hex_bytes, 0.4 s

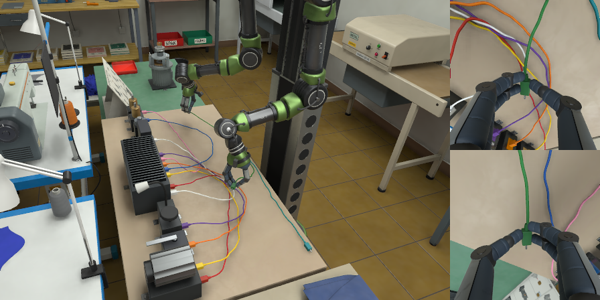R -160 895 1629, -7 100 -3, -49 -6 -87, 8, tips 0 -11 144, 12 13 146, -12 15 147. L 72 882 1027, -8 100 -2, 90 7 -42, 8, tips 0 14 144, 12 -8 147, -12 -12 146. Base. Camera 1768, 2 58 82, 100 -4 0

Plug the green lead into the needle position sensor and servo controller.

670BB685B7448862CBFFF8008008008008008008008008006AD38B8668AA87FCA9FFF800800800800800800800800800800800800
